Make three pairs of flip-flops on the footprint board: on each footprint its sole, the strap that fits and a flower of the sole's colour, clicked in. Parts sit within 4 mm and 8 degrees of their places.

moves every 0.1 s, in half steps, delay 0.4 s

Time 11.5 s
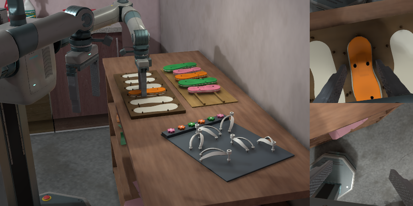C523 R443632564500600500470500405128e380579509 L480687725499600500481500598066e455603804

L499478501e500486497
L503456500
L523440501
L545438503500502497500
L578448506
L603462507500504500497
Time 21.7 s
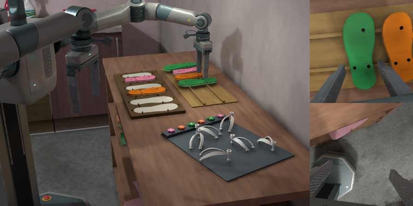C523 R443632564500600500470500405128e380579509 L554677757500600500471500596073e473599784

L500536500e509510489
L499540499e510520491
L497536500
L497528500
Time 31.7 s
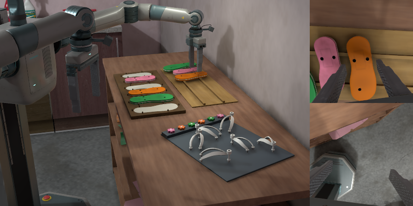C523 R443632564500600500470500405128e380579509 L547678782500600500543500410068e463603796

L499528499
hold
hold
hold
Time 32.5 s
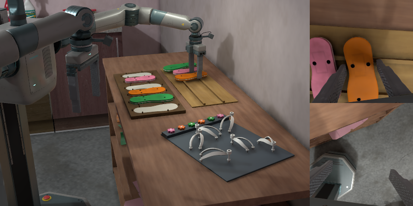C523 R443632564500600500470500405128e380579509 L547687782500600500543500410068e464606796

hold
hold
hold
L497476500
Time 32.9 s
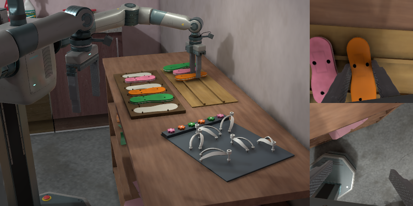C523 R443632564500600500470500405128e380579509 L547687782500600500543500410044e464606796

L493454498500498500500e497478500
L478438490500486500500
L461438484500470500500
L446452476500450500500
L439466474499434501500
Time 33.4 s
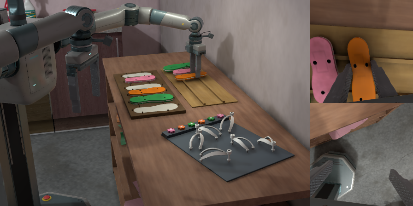C523 R443632564500600500470500405128e380579509 L547685782500600500543500410042e464606796

L434480471499424501500
L434486471499420501500
L432492469500418500500
L432494469499418501500
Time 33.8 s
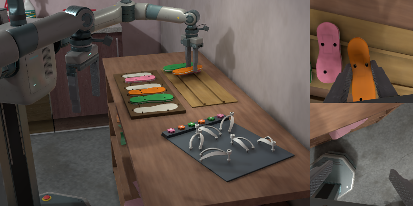C523 R443632564500600500470500405128e380579509 L541676779501600501560500420042e459602800

L431496471499418501500
L431496471499418501500e467504524
L431496471500418500500e469504522
L431498468500418500500e466502522
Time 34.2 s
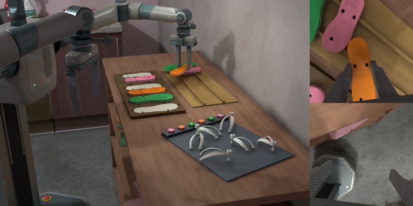C523 R443632564500600500470500405128e380579509 L530674774500600501589500455042e452603806

L432498469500418500500
L432498469499418501500
L431496471499420501500
L431498471499420501500
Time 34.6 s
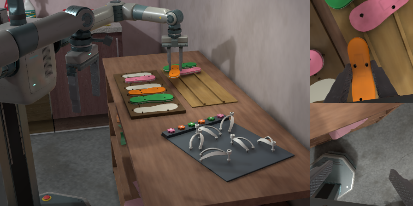C523 R443632564500600500470500405128e380579509 L519674769500600501600500502042e446604811

L431498471500418500500
L431498471500418500500
L432498469500418500500
L432498469499418501500
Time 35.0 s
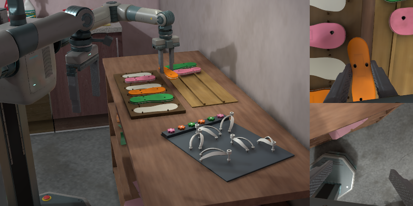C523 R443632564500600500470500405128e380579509 L509674765500600500591500542042e440606814

L432498469499418501500
L431500471499418501500
L432502472500420500500
L432506472500420500500
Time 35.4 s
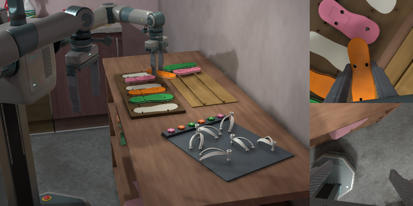C523 R443632564500600500470500405128e380579509 L497674759500600501557499582042e435608817

L434512471500424500500
L436520471499432501500
L450528477499454501500
L465532485
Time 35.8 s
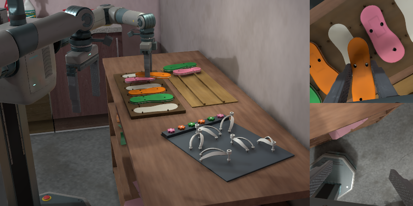C523 R443632564500600500470500405128e380579509 L486675754500600500513500599042e432610819

L483524493500492500500
L492512497
hold
hold
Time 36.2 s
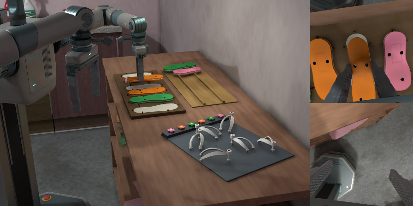C523 R443632564500600500470500405128e380579509 L476679750500600500477500597042e429611820

hold
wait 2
L499498501
hold
hold
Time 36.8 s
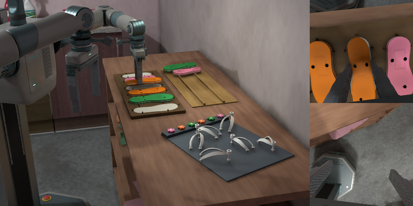C523 R443632564500600500470500405128e380579509 L475681749500600500475500597042e429612820

L499508501
L497516500
L497522500
L497522500
L497520500
L499516499499500499524
L499510499
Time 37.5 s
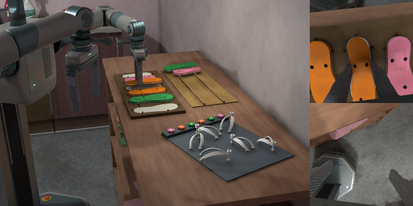C523 R443632564500600500470500405128e380579509 L475683749500600500475500597042e429612820

hold
hold
hold
hold
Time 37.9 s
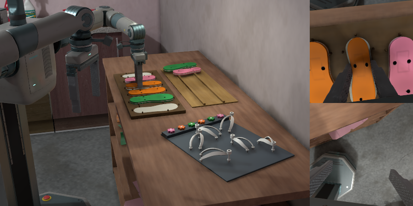C523 R443632564500600500470500405128e380579509 L475686749500600500475500597044e429612820

L499476501
L503452503500502500500
L516438515500516500500
L533440525500534500500
L545454535501554501500
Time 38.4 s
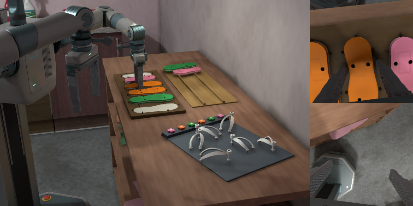C523 R443632564500600500470500405128e380579509 L475687749500600500475500597066e428613820

L553466541501568501497
L557478546501578499500
L558486547501580499500
L558492547500582497500
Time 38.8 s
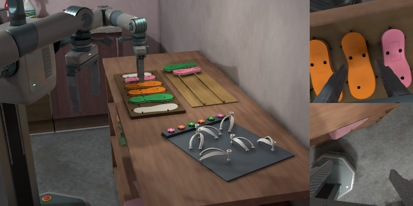C523 R443632564500600500470500405128e380579509 L478678752500600499487501599066e428612820

L560494546501582499500
L560496546500582500500
L560496546500582500500
Re503502500 L558498547501582499500e519488491
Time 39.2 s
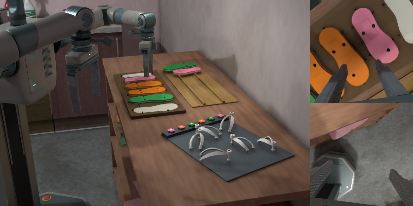C523 R443632564500600500470500405128e380579509 L488674760500600500530500595063e428611820

L558498547500582497500e520488490
L558496547500582497500e522484486
L558496547501582499500
L560498546501582499500
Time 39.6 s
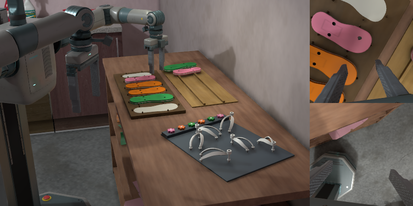C523 R443632564500600500470500405128e380579509 L499674768499600499571501571063e431611819

L560498546501582499500
L560498546501582499500
L560496546501582499500
L558498547501582499500
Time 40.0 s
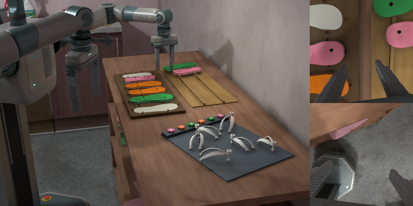C523 R443632564500600500470500405128e380580509 L507674775500600499593501536063e434609818

L558498547501582499500
L558498547501582499500
L560496546500582497500e544486471
L560498546500580500500e547484466
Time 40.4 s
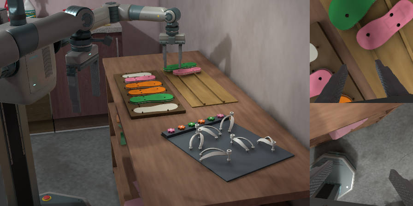C523 R443632564500600500470500405128e380580509 L519674784500600500599500483063e439607815

L560500546501580499500e550484463
L558502547501574499500
L556506544501564499500
L546512537501542499500
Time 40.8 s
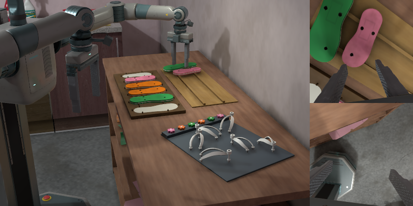C523 R443632564500600500470500405128e380580509 L528674791500600500583500444063e445605811

L533516525
L516512512
L505506506
hold
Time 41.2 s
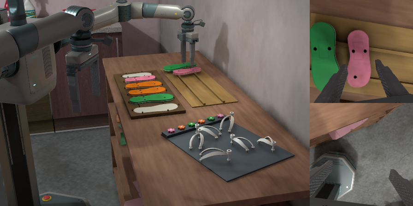C523 R443632564500600500470500405128e380580509 L539675800499600499548500413063e453603805

hold
hold
hold
hold
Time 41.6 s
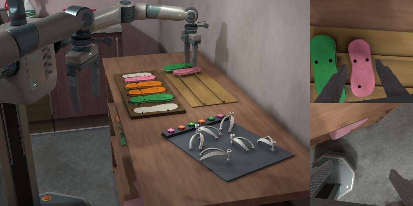C523 R443632564500600500470500405128e380580509 L543678802500600500544500410063e458604802

L496496498
hold
hold
L497496497
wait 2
L496508498500502500500
L497522500
L497536500
L499540499
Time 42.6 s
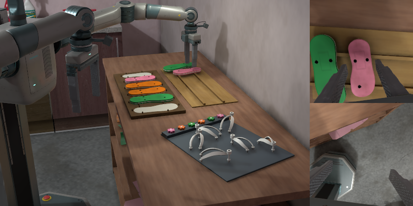C523 R443632564500600500470500405128e380580509 L543678802500600500544500410063e457604802

L499534499
L497526497
L497514500
hold
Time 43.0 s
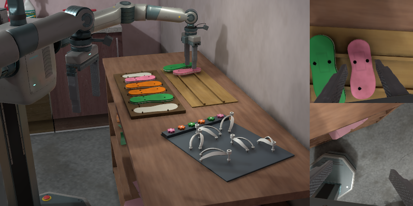C523 R443632564500600500470500405128e380580509 L543681802500600500543500410063e458605802

L497500500
L496498498500500500473
hold
hold
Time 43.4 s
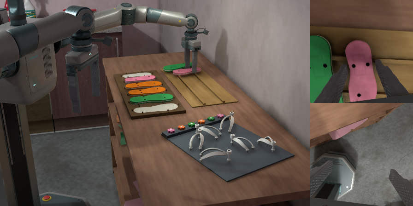C523 R443632564500600500470500405128e380580509 L543686802500600500543500410063e458607801

hold
hold
hold
hold
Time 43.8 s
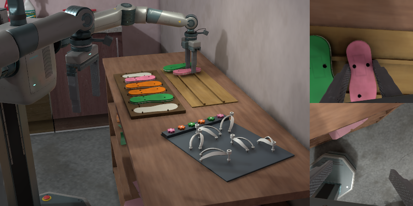C523 R443632564500600500470500405128e380580509 L543687802500600500543500410048e458607801

L497474500
L493452498500498500496
L479438497499486499500
L459440493500470500500
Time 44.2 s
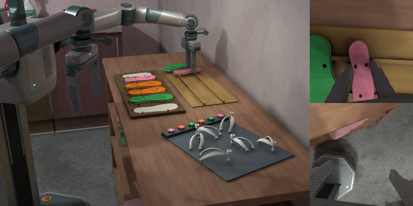C523 R443632564500600500470500405128e380580509 L543687802500600500543500410039e458607801

L442454495500450500500
L432466493500434500500
L430478493500424500500
L430486493500420500500
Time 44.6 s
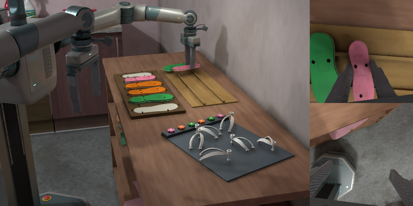C523 R443632564500600500470500405128e380580509 L541680802500600500547500411039e457605803

L428490495499418501500
L427494493499418501500
L427496493499418501500
L427496493500418500500
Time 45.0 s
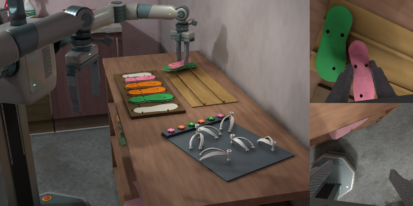C523 R443632564500600500470500405128e380580509 L532675801501600500572500431039e447605810

L427496493500418500500
L427496493500418500500
L427498493499418501500
L427498493499418501500
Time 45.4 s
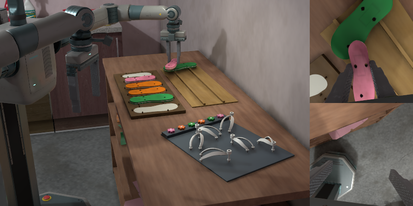C523 R443632564500600500470500405128e380580509 L519674800500600500597500477039e436608817

Re504500502 L427498493499418501500e445528520
L428498492500420500500
L428498492500420500500
L428498492500420500500
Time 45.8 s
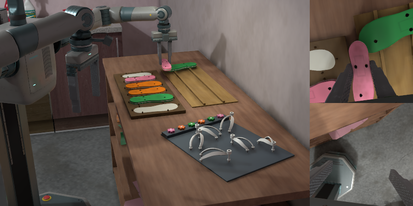C523 R443632564500600500470500405128e380580509 L507674799500600500597500525038e426612821

L427496493499418501500
L427496493499418501500e443532511
L427498493499418501500e446534508
L427500493500418500500e444534507
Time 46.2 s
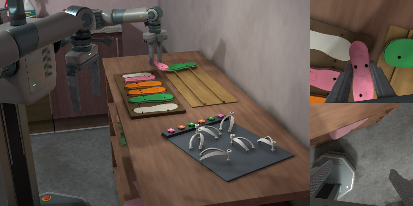C523 R443632564500600500470500405128e380580509 L495674798500600501575499566039e416617824

L428504495500418500500e442520507
L430506493500420500500e437506508
L430512493500424500500e439492506
L432520493500432500500e436490506
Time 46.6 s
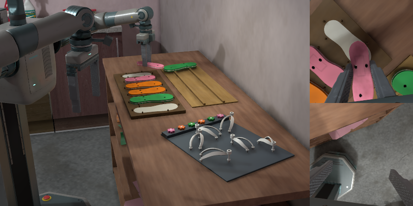C523 R443632564500600500470500405128e380580509 L483674797500600500536500593039e406622826

L447528494500454500500e447496504
L463532498499476501500e466502501
L482524498
hold
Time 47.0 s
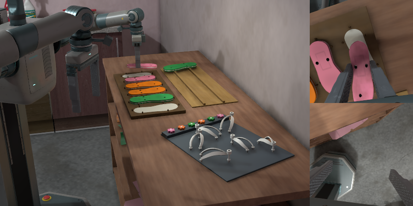C523 R443632564500600500470500405128e380580509 L472676796500600500496500600039e395625827

hold
hold
hold
L497506500501498499500
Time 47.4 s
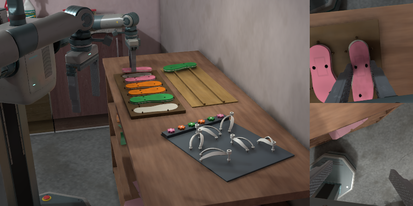C523 R443632564500600500470500405128e380580509 L465681795500600500475500597039e388625828

L497516500
L496522498
L497522500
L497518500
L497516500500500500524
hold
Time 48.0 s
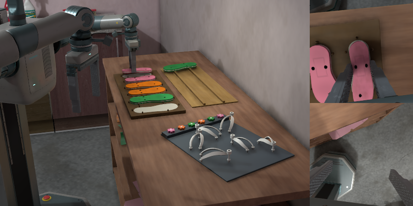C523 R443632564500600500470500405128e381580509 L465682795500600500475500597039e387625828

L499504499
hold
hold
hold
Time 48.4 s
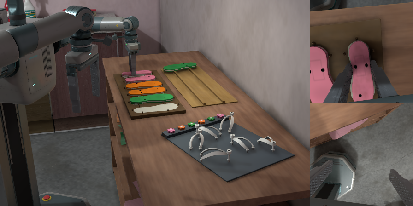C523 R443632564500600500470500405128e380580509 L465686795500600500474500597042e387624828

L500474500
L504452502e513502499
L525436510
L550436523500498500500
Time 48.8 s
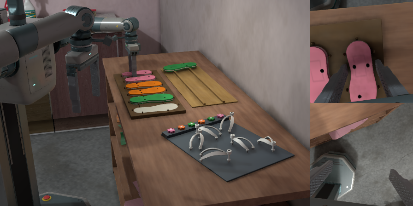C523 R443632564500600500470500405128e380580509 L465687795500600500474500597063e387624828

L582450534500496500500
L607464544500494500510
L622480549500494500500
L627488553501492499500
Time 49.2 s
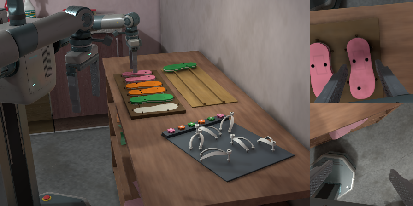C523 R443632564500600500470500405128e380580509 L466681795500600500474500597063e389624828

L629494554501492499500
L629496554501492499500
L629498554501494499500
L629498554503494497500
